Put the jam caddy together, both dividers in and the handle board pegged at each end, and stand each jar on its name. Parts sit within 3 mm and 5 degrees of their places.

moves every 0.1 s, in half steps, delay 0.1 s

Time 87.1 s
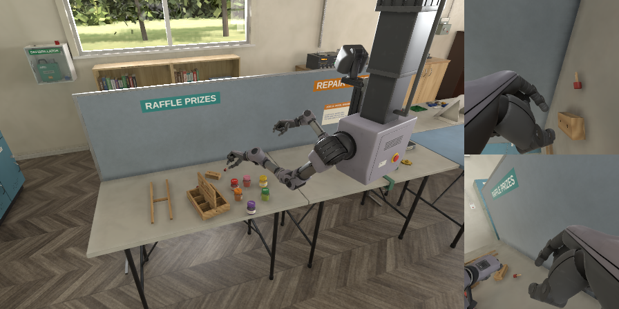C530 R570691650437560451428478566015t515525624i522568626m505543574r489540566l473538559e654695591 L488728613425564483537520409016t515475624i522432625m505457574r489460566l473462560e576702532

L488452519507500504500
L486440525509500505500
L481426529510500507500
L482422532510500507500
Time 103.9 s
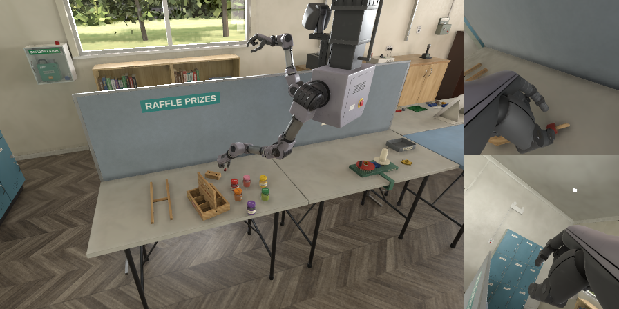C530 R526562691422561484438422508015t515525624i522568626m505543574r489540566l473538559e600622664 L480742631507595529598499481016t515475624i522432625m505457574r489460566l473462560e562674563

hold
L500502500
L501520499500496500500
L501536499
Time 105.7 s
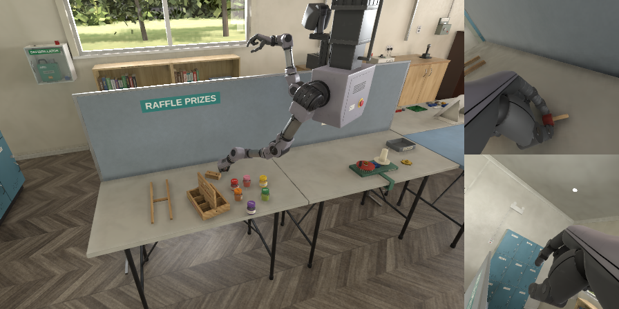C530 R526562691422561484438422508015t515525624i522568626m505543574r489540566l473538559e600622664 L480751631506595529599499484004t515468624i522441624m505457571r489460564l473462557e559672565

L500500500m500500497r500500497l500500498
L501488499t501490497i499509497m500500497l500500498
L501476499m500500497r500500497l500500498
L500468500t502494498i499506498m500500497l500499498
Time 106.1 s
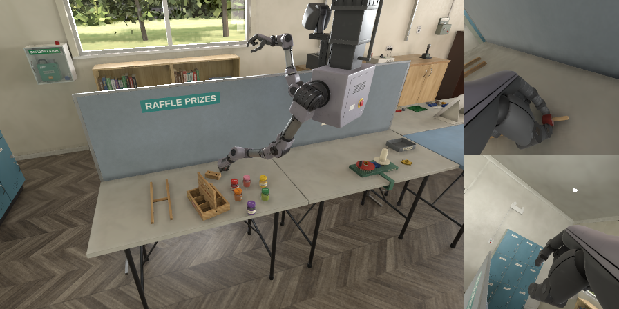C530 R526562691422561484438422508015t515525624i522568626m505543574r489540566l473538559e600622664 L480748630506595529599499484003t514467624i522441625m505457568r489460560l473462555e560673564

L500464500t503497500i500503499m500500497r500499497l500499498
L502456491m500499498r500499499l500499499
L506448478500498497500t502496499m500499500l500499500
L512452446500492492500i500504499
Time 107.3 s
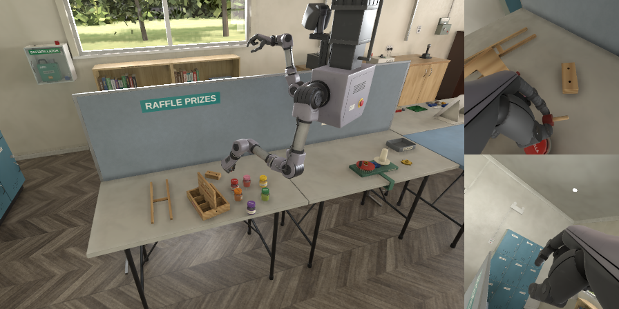C530 R526562691422561484437422508015t515525624i522568626m505543574r489540566l473538559e600622664 L493722582525591533595471511004t515467624i521441625m505455563r488457556l472460551e568676516

L526500374500478476500
L521512373500476476500
L517520378500474476500t502491497i499508497
L509530381502474474500t502490497i499510497
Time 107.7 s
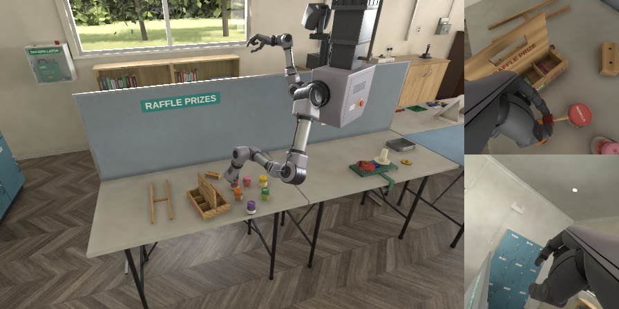C530 R526562691422561484437422508015t515525624i522568626m505543574r489540566l473538559e600622664 L498724555534586539585454527004t515467624i522441625m505455563r488457556l472460551e558657482

L502538382500476473500i499510496
L489544382500474473500t502491498i499509497
L475548388500474473500t503490497i499510496
L458548391500474473500
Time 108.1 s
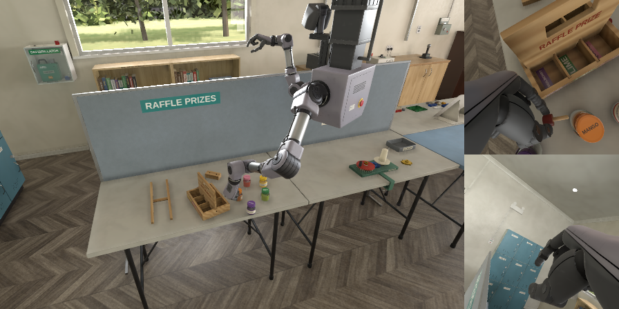C530 R526562691422561484438422508015t515525624i522568626m505543574r489540566l473538559e600622664 L496733530542578547567438542005t515468624i521441625m505455563r488457556l472460551e546637470

L443540399502474474500
L431526412500476476500
L426516430500480479500
L442520463499488486500
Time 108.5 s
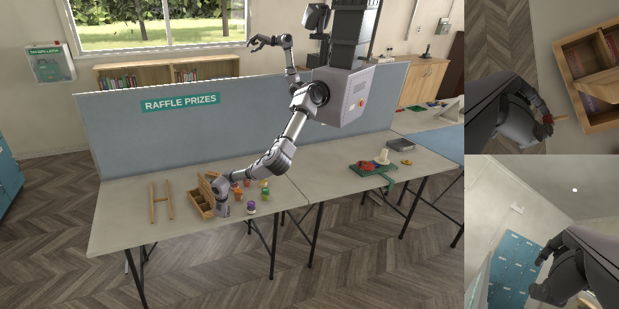C530 R526562691422561484438422508015t515525624i522568626m505543574r489540566l473538559e600622664 L482739511546569556546428551005t515468624i521441625m505455563r488457556l472460551e538640478

L466532493500494492500
L485538511
L492530514
L495518509t502491498i499508497
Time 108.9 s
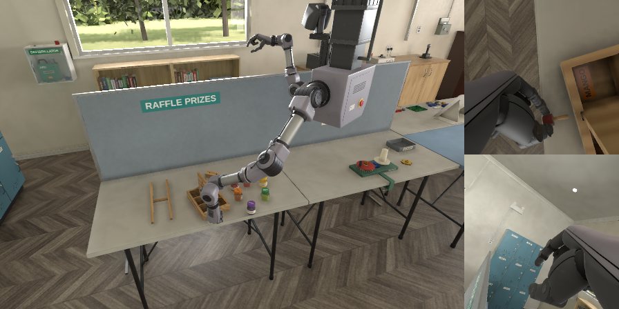C530 R526562691422561484438422508015t515525624i522568626m505543574r489540566l473538559e600622664 L476745511548567557542425552005t515468624i521441625m505455563r488457556l472460551e535651491

Lt502495499i500505499
Lt502496499i500504499m500501502r500500501l500500501
Lm500501503r500501502l500501502
Lt501496499
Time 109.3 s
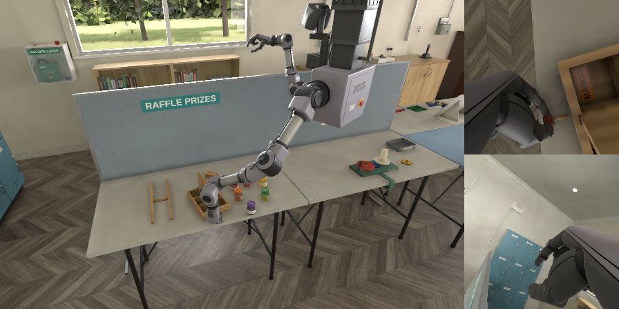C530 R526562691422561484438422508015t515525624i522568626m505543574r489540566l473538559e600622664 L476746512547567557542426552005t516468624i522441625m505455565r488458557l472460552e535651492

L500498503r500501502
L497496506501502501500
L496498507
L495498506
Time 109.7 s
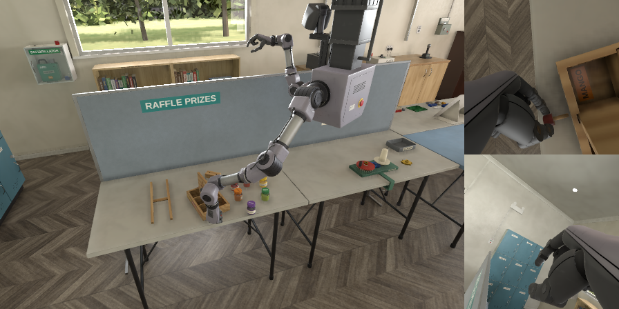C530 R526562691422561484438422508015t515525624i522568626m505543574r489540566l473538559e600622664 L476746513547567557543426551005t516468624i522441625m505456566r488459559l472461553e535651492

L497500506
L499500504
hold
hold
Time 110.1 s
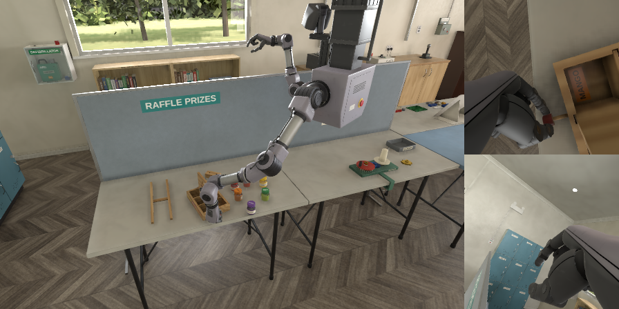C530 R526562691422561484438422508015t515525624i522568626m505543574r489540566l473538559e600622664 L475746513548567557543426551005t516468624i522441625m505456566r488459559l472461553e535652492

L501500496t501494499i500506498
L505500491t501492498i499508497r500499499
Lt501494498i500506498m500500499r500499498l500500499
Lt501496499i500504499r500500499
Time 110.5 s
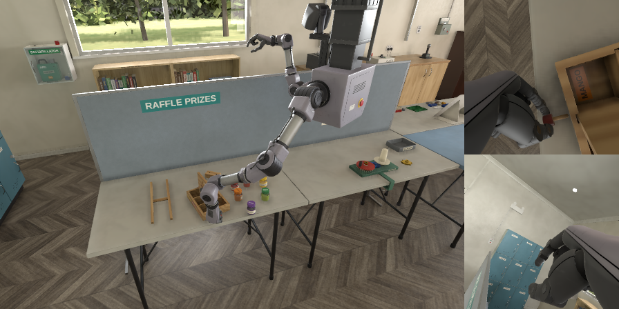C530 R526562691422561484438422508015t515525624i522568626m505543574r489540566l473538559e600622664 L476746512548567557543426551005t516468624i521441625m505456566r488458558l472461553e535651491

L500500500m500500501l500500501
Lr500500501
Lr500500501
hold
L500500500501502501500
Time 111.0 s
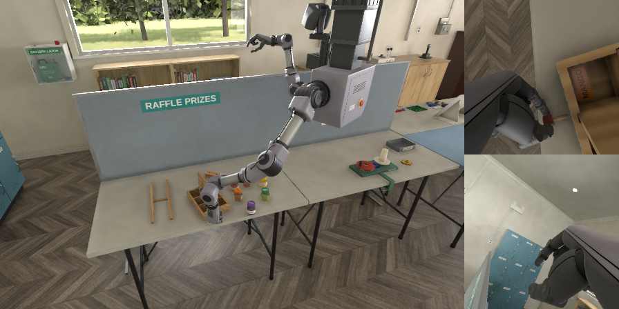C530 R526562691422561484438422508015t515525624i522568626m505543574r489540566l473538559e600622664 L476746512548567557543426551005t516468624i522441625m505456566r488458559l473461554e535651491

L497500500504504501500
L496500502
L495500506
L497500506
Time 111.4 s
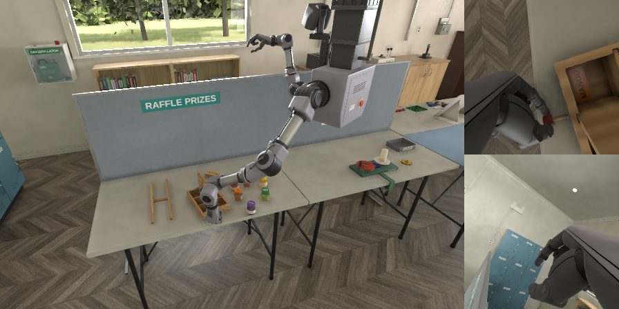C530 R526562691422561484438422508015t515525624i522568626m505543574r489540566l473538559e600622664 L475746513548566557545425549005t516468624i522441625m505456566r488458559l473461554e535651492

L499500504
L497500503
hold
hold
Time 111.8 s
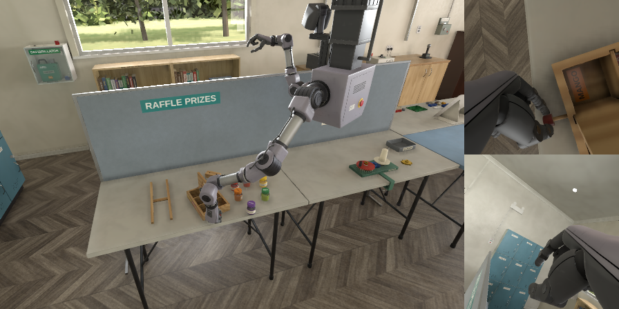C530 R526562691422561484438422508015t515525624i522568626m505543574r489540566l473538559e600622664 L475746513548566557544425549005t516468624i522441625m505456566r488458559l473461554e534652493

hold
L496500507
L492500514
L491500516
L491500516
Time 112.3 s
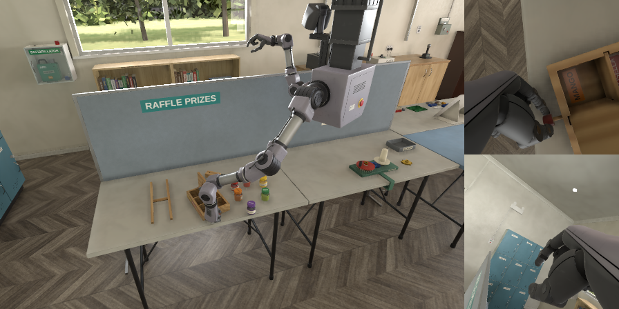C530 R526562691422561484438422508015t515525624i522568626m505543574r489540566l473538559e600622664 L474746516548566557544425549005t516468624i522441625m505456566r488458559l473461554e534652495

L491500516
L492500514
L495500509
hold
